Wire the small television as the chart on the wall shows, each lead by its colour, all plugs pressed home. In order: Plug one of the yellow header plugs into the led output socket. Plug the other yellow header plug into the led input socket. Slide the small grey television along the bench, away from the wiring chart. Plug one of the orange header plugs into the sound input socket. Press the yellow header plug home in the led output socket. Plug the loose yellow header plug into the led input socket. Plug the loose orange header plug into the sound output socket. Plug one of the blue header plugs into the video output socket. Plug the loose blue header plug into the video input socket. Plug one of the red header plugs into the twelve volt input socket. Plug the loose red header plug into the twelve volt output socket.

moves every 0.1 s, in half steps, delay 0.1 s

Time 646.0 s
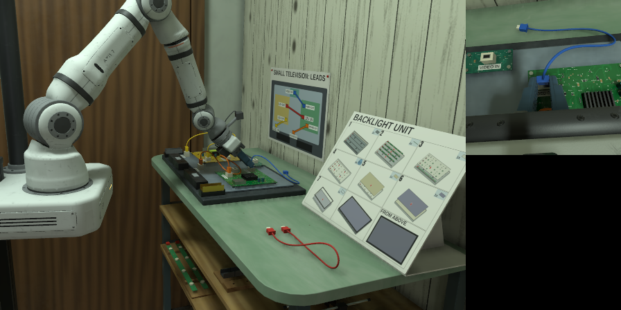C514 R517591598567571524535499406017e443470554

R500498500
R500494500
R498492501
hold
R497498499
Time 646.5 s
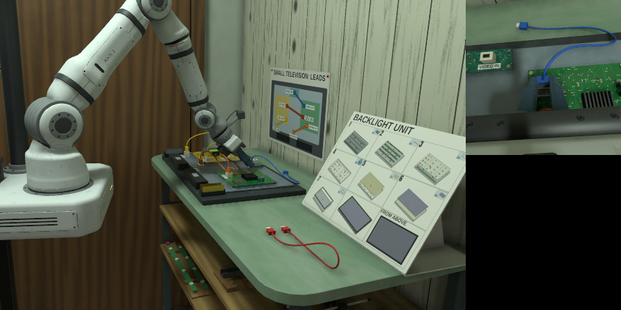C514 R517591598565573523535499406017e442469553

R497504499
R497512499
R498516501
R500512500499500503500
R500506500
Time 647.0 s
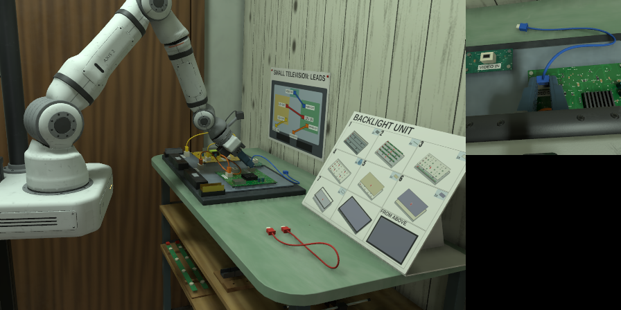C514 R517591598566571524535499406017e443470554

hold
hold
R500500500500500500500
hold
hold
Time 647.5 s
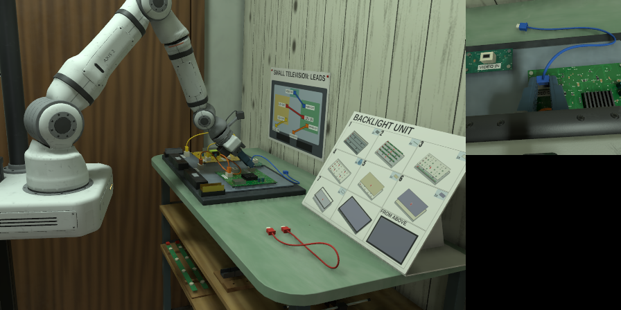C514 R517591598566572524535499406017e442469554

hold
R500500500500500500511
hold
hold
hold
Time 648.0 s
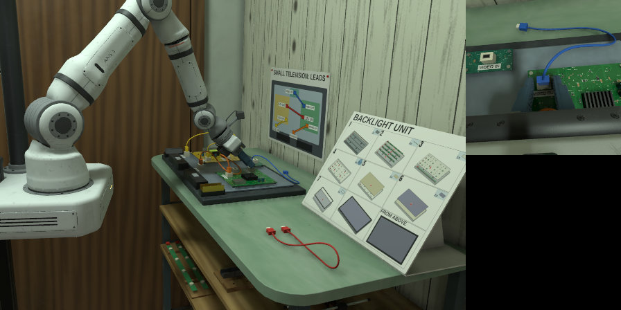C514 R517591598566572524535499406028e442469554

hold
R493492497
R484482494
R472462490
R466446489502502499503
R481426496513508501500
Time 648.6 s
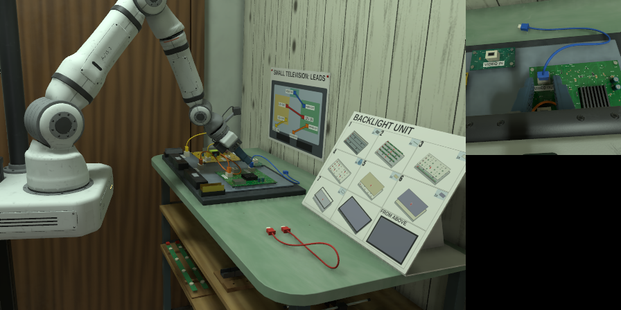C514 R512585596566571524534500406030e437464550

R503414508526514506500
R527420518540524516500
R539442525548532528500
R545464530549536537500
R548476531547538541500
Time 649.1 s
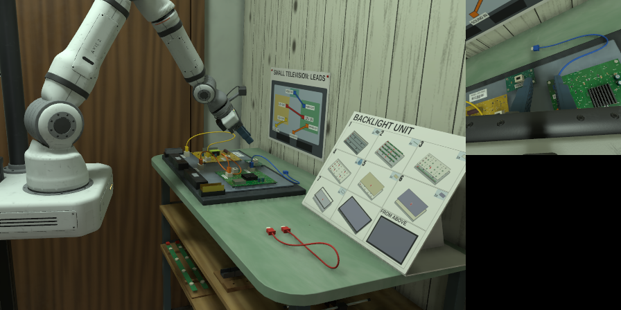C514 R518568601560572534510535407031e432458542

R537484526537530533500
R523492516523518523500
R513496508513512515500
R512498507509512513500
R513498508509512513500
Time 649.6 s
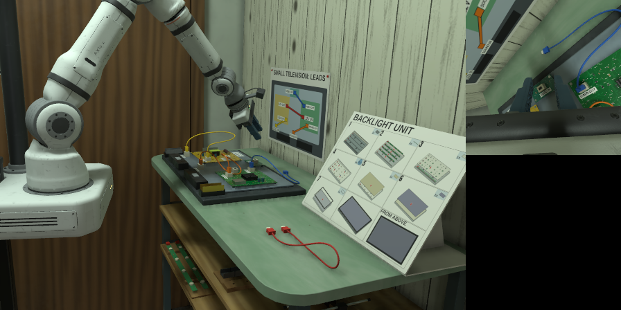C514 R524566604551576540485554417031e437460542

R511498509509510513500
R513496508509510513500
R520500511515518521500
R532504519523530537500
R541512525529538550500
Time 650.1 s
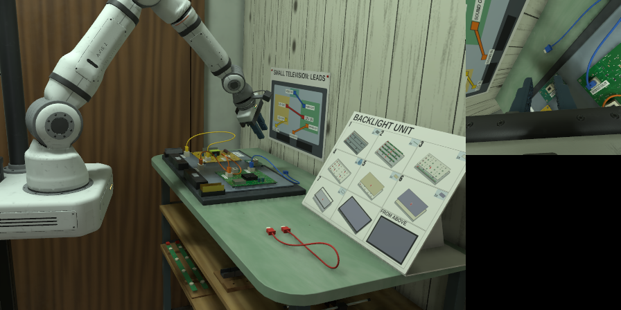C514 R528566607545579542467558426031e439462542

R544514526530542555500
R543520524527544557500
R543524524522542557500
R543532524516542559500
R543538524513542559500
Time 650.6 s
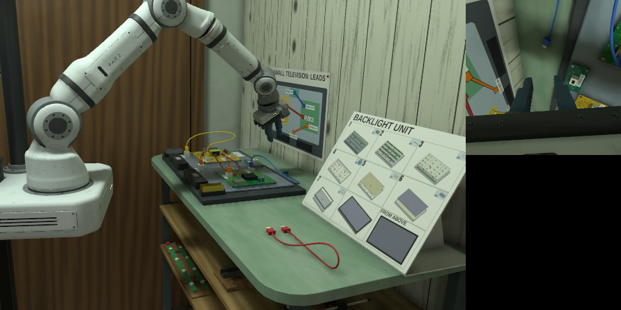C514 R540572614518585549416539463031e457478546

R539546522508542555500
R537552518503538551500
R530556516501530540500
R522558511500520529500
R513548508500510514500
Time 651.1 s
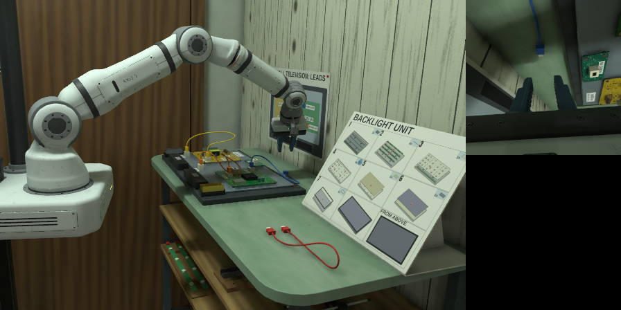C514 R548585618498587550400502491031e472500550

R506534505500504507500
R501518502
R500508500
hold
R500500500
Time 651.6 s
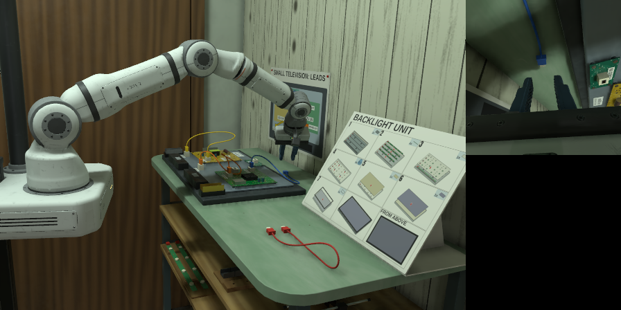C514 R549590619496587550400499493031e474505551

hold
R500502500
R501512502507500500500
R499524503516498501500
R499538503523498501500
R500542507527498501500
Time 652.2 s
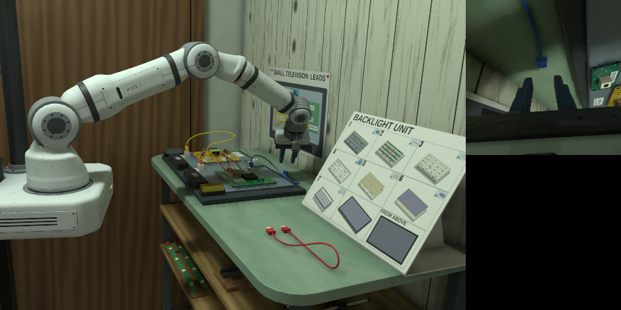C514 R549595619495582557400499492031e476508550

R500540507524498500500
R501534504520498501500
R501522504
R499514503
R499504503
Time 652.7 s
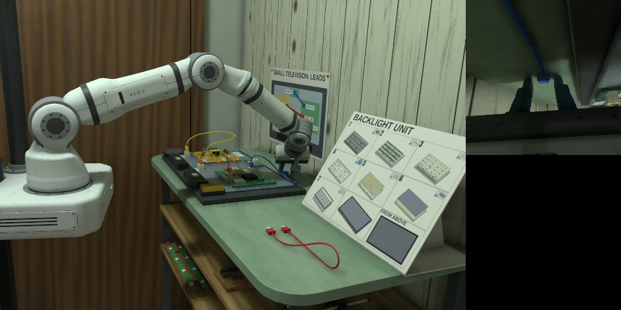C514 R550602621494573568400500490031e479514549

R498502501
hold
hold
hold
R500500500500500500469
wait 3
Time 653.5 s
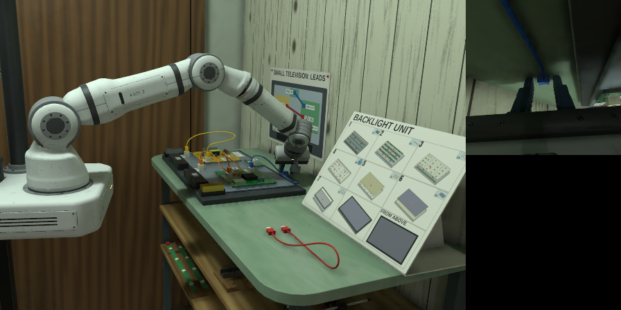C514 R550603621494573568400500490020e479514549

hold
hold
R499492498502500499500
R497476499502498496500
R497458499500494483500
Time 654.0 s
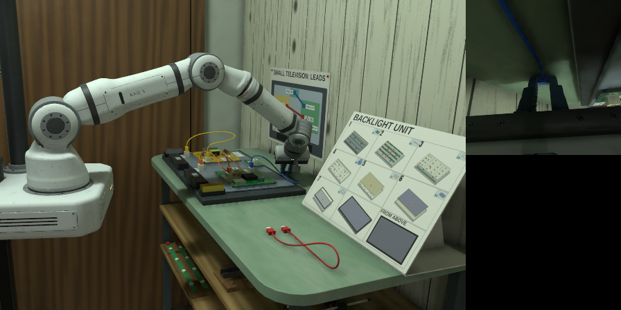C514 R549601621494573568401501490017e479512548

R494448502498486465500
R491448501497480449500
R487450502493474440500
R486454500486472434500
R484456501482470435500
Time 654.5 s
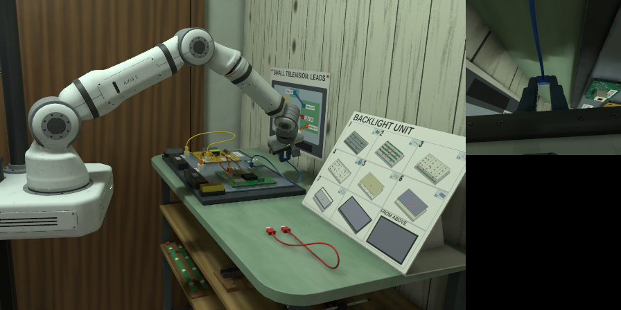C514 R547590621512574566410537475017e472498548

R481462504478470435500
R481466504474470438500
R478470503468468439500
R478472503465468442500
R473474504462468444500
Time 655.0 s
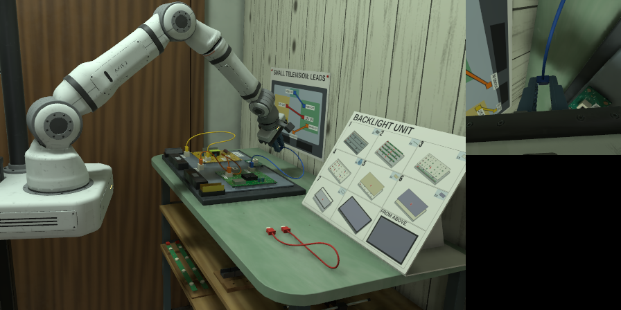C514 R542580622539574555457567440017e457480551

R472476505461468447500
R469480504458466449500
R466486504453468452500
R463488506450468455500
R460494505449468460500
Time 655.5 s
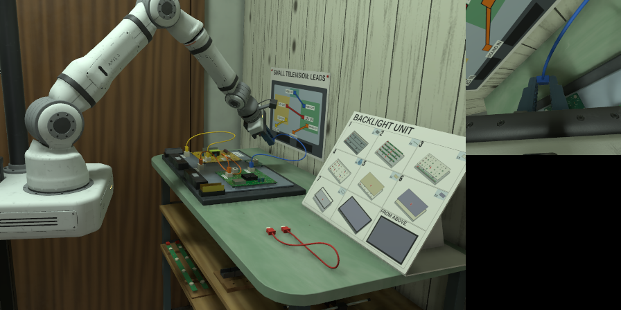C514 R534575623558571540505546411017e446473555

R459500504449470465500
R457508505450472469500
R458514507457476476500
R461522507467482487500
R470528506479488495500
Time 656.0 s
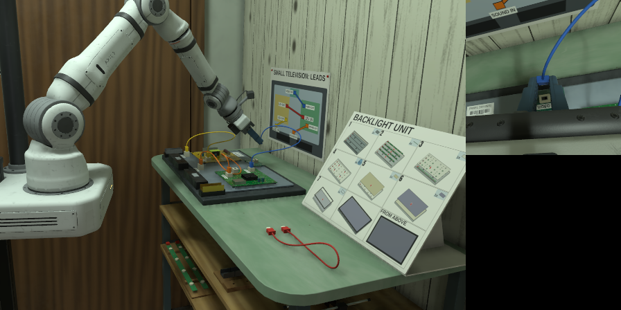C514 R524578625567569526532505405017e439472561

R482526505490494500500
R492520503
R497510499498498501500
hold
R500498500
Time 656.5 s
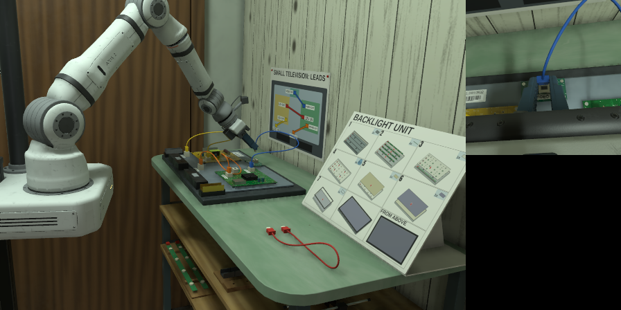C514 R521582625566571525535500406017e439473563

hold
hold
hold
R500510500501502502500
R498520501499502503500
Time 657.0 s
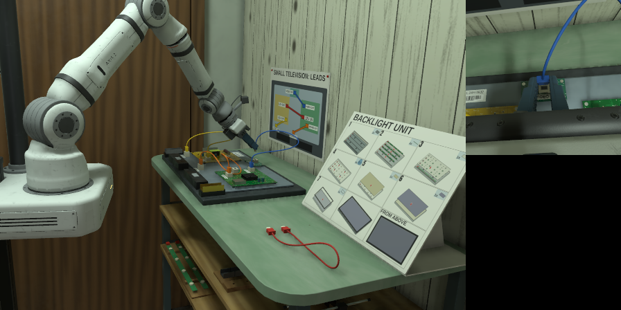C514 R521582625566571525535500406017e439474563

R498526501499502506500
R499524503
R500518500
R500516500
R499514498
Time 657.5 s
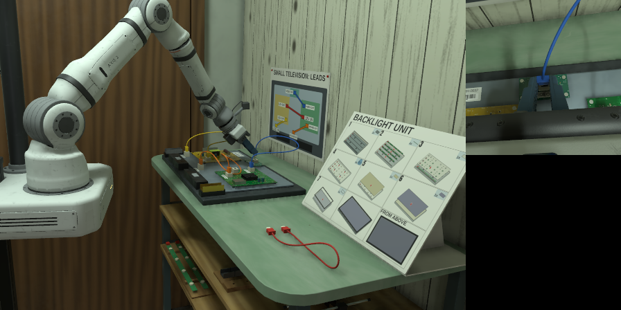C514 R521588626564573524534501406017e441477565

R500512500
R500510500
R498512501
R500516500
R500522500
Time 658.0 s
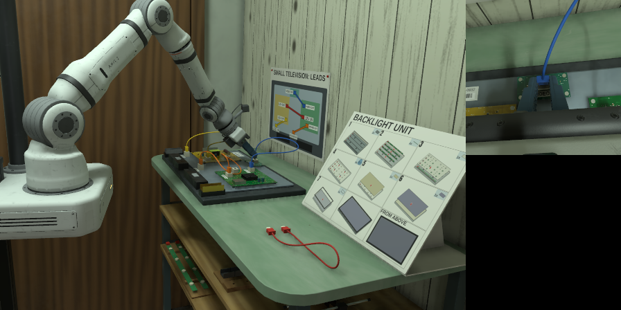C514 R521589625565572524534501406017e442478566

R498526501
R498528501
R498524501
R498518501
R498512501
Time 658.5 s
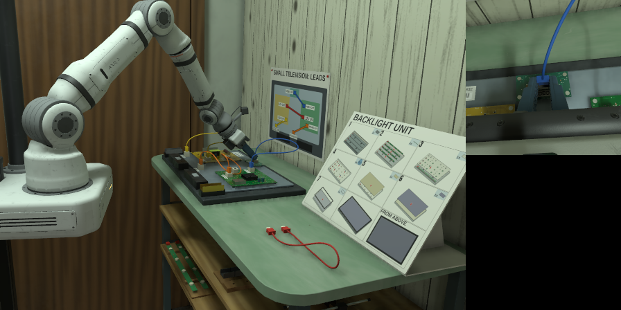C514 R521591626566571524534501406017e443479567

R498506501
R498500501
R500494500
hold
hold
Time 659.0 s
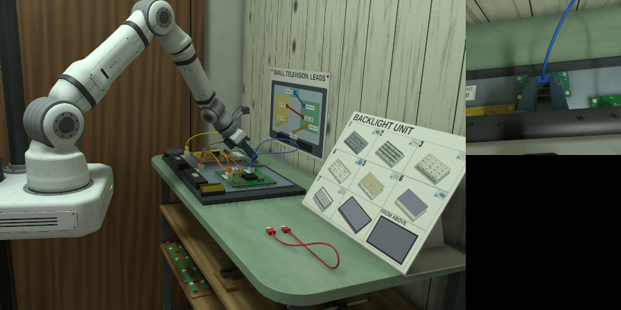C514 R521591626564573524534501406017e442478566

R498500501
R498506501
R498512501500500500500
R498518501
R498514501
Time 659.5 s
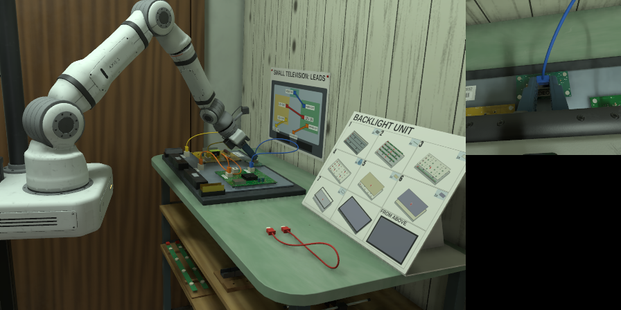C514 R521591626565572524534501406017e442479567

R498508501
hold
R498506501
hold
hold
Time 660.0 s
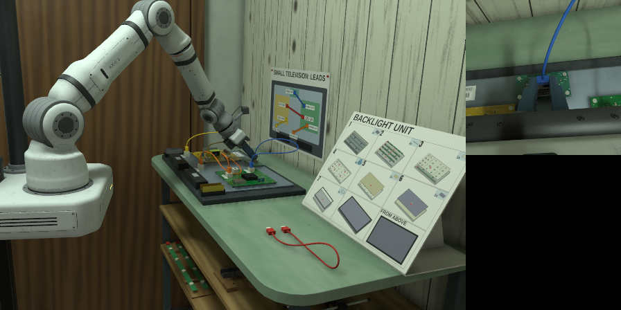C514 R521591626565572524534501406017e442479567

R500500500500500500500
hold
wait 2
R500500500500500500511
hold
hold
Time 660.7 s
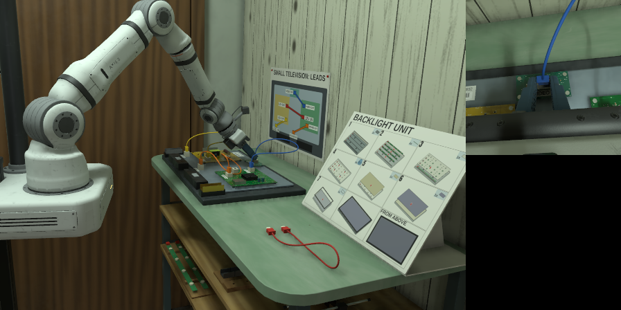C514 R521591626565572524534501406028e442479567

hold
hold
R493492497
R484480494
R468460488
R455446480500500500503
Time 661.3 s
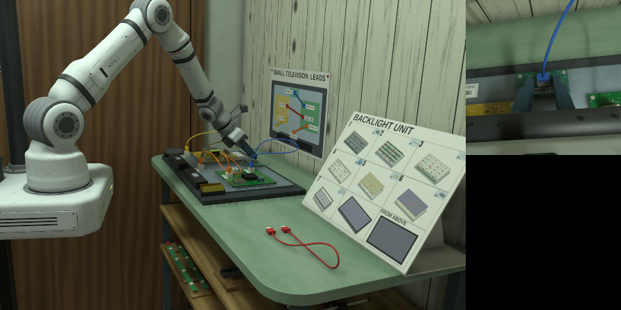C514 R518587625565572524534501406028e439475565

R440430459
R431420438
R436420413503502501500
R451430393504506502500
R474446377506514505500
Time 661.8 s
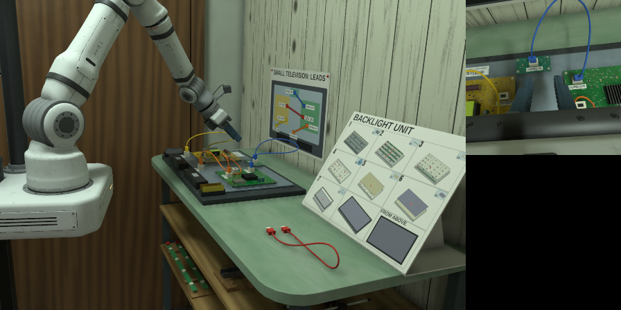C514 R503569607565572524532502405031e424457548

R493458369510522508500
R511470367515528511500
R522478366518534512500
R533486368521536513500
R540490371522538511500
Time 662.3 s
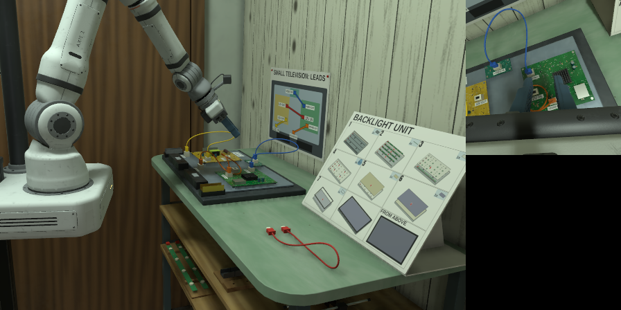C514 R506561575564575519508518402031e417449528

R546494372522540511500
R548496375524542510500
R552500377525542512500
R556500380527542511500
R559502380527540511500
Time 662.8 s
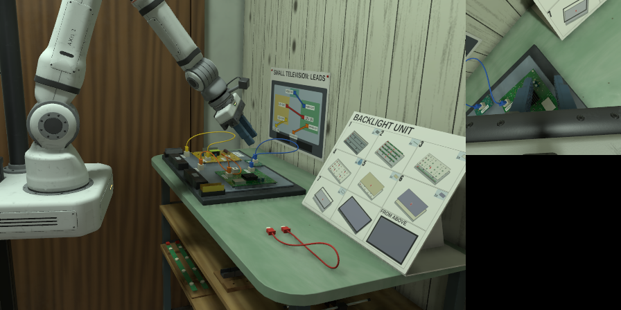C514 R518560543562578514472538412031e419448518

R560504382527540508500
R562506382527538508500
R566506384529538507500
R567506386529536507500
R569506385528534505500
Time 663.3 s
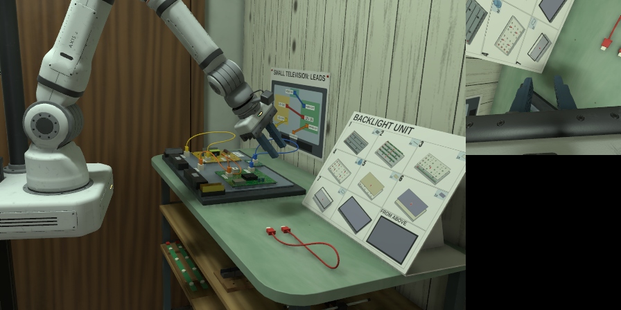C514 R534561513560578514444554438031e431452508

R569506385527532504500
R572508385527530504500
R575510386526528502500
R576510385523526501500
R577510387522522500500
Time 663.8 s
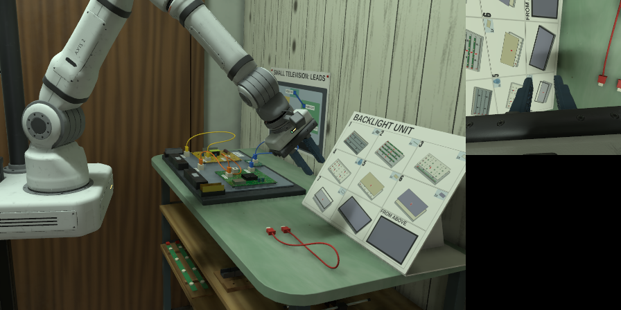C514 R552564484562577516430563468031e446461495

R579510388521520498500
R581514389517518496500
R584516389514518493500
R586516393512514492500
R589518393508512490500
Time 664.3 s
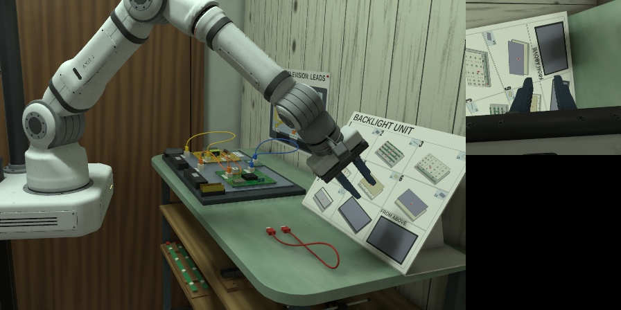C514 R573567456567572518428569489031e461479479

R590520402503510486500
R588522416498508482500
R581520442494504485500
R572518463493500486500
R553514486495500489500
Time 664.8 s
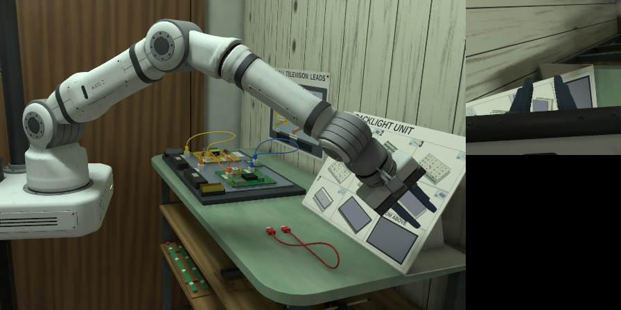C514 R592572437574566514435575492031e470498469

R534510496496500491500
R518502502
hold
hold
hold
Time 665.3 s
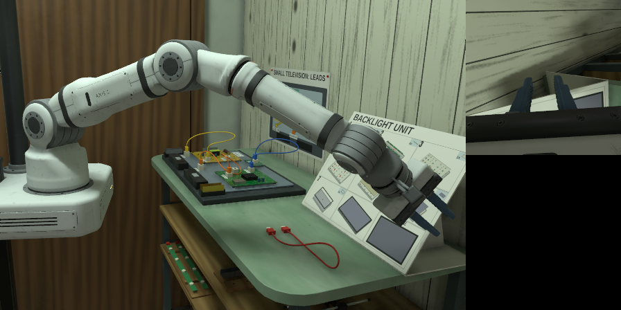C514 R598574436577562513439578490031e475507468

hold
hold
R515508507498498501500
R530516511
R535526520
R527524522
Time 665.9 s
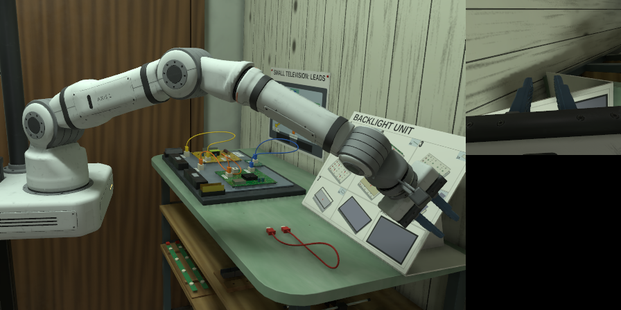C514 R602576438577563513438578489031e476511468

R514516527
R504510527
R496504529
R491500530
R487498531
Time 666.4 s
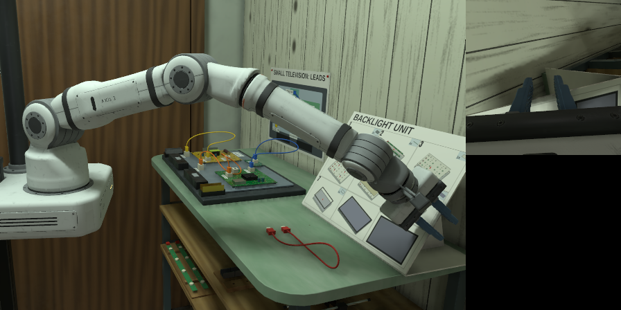C514 R604580445577562513439578489031e478512472

R487500531
R487500531
R490500531
R490500528
R491500523
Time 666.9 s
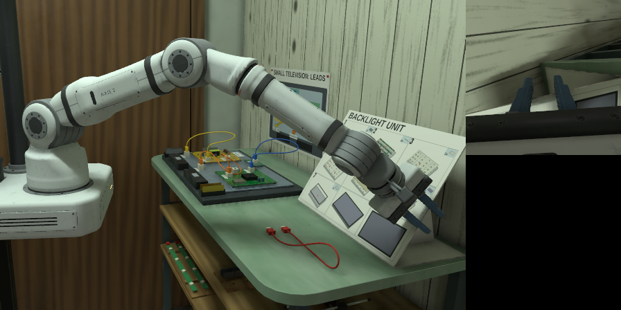C514 R601580453577562513439578489031e477505476

R495500513
R496498508
hold
R499498503
hold
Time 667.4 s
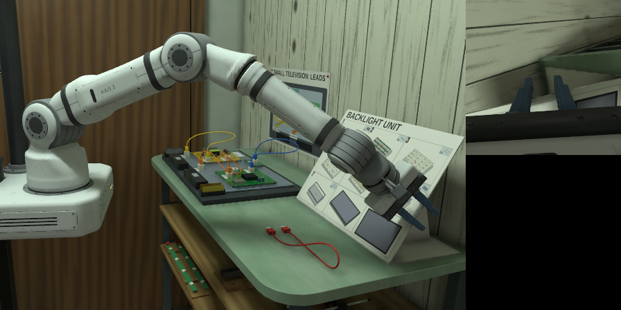C514 R600580455577562513439578489031e477503477

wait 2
R490492492
R475480485501502502500
R451464478501506504500
R427454482503506508500
R402452494507500514500
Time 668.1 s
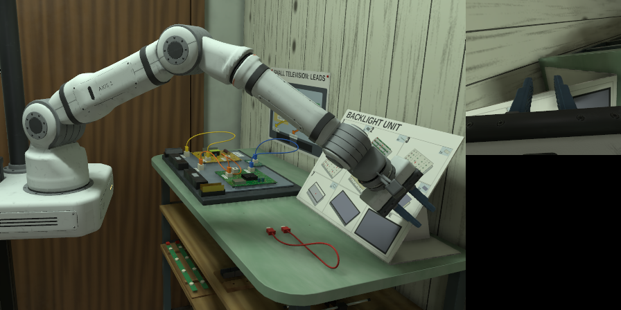C514 R594575452576564512437577491031e471493477

R385458513512492521500
R377468529515486526500
R375480544517482532500
R377496555517478539500
R382506561518474544500
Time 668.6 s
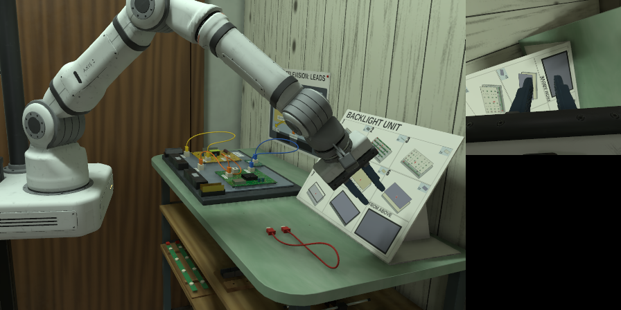C514 R565567458560575526423564493031e457475478

R387518565516474548500
R394528568512474550500
R403538571509472552500
R412548570507474553500
R423558565505476550500
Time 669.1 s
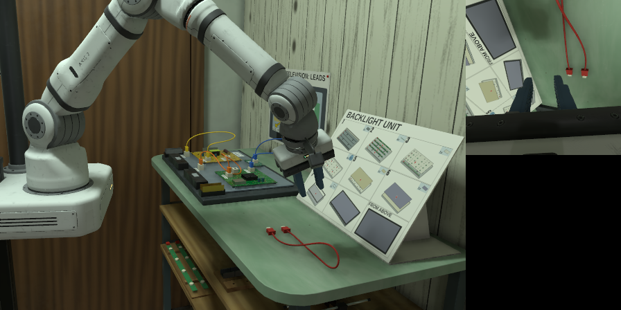C514 R541572473524587543408534481031e455472481

R436564558503478544500
R452562547502482535500
R468554534503488525500
R481538522503494515500
R490526514501498509500
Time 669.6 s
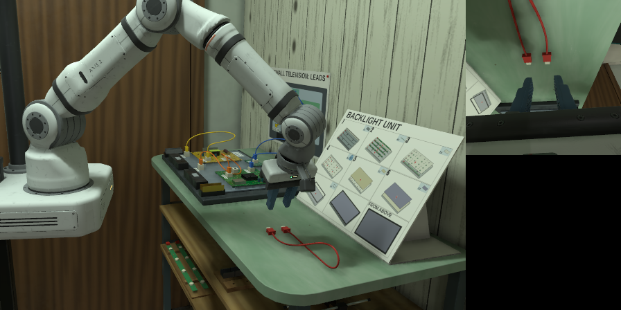C514 R526588487485587546406502466031e465481484

R495512506
hold
R500498500
hold
hold
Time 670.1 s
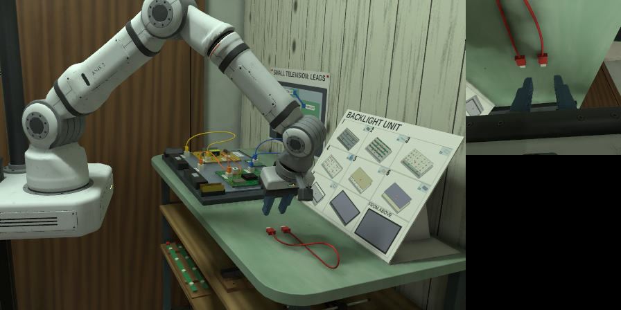C514 R525590488483587546406500466031e466482485

R500508500508500502500
R500518500515500504500
R500530500524500507500
R497536502528502510500
R497536502531502510500
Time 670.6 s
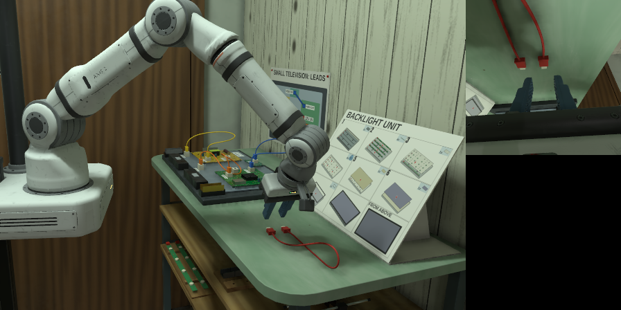C514 R525593488480582554406500465031e469487482

R498532504528502510500
R499528506522502507500
R497524507512500504500
R498518504507500503500
R499512503503500501500
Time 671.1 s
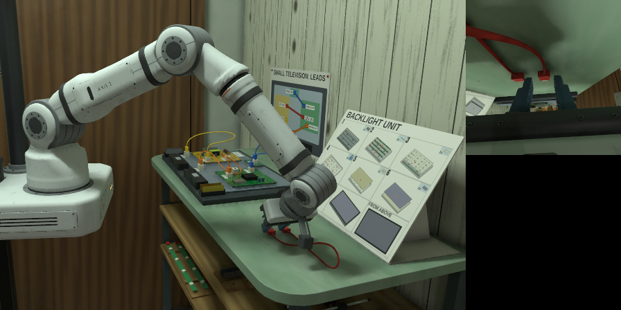C514 R524601489476567570406501466031e475500475

R500506500
R498502501
hold
hold
R498502501500500500469
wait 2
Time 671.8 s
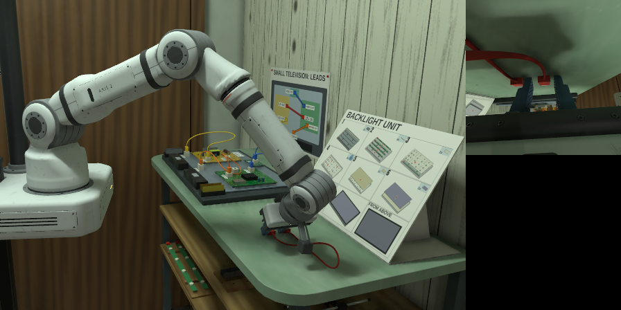C514 R524603489475566571406501466031e475502475

hold
hold
hold
R499494503
R497478507499500498500
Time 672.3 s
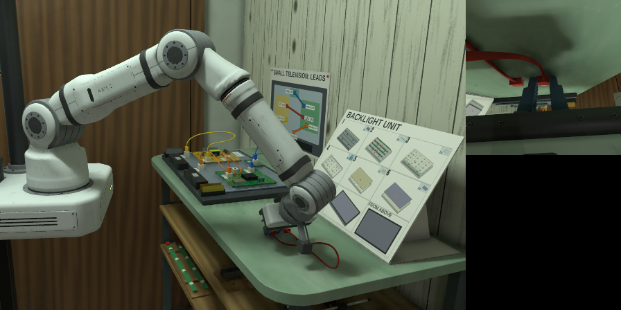C514 R524603489475566571406501466017e475502475

R495456518495498493500
R489434534493494486500
R486424553486490476500
R482426570480488467500
R478434581475484459500
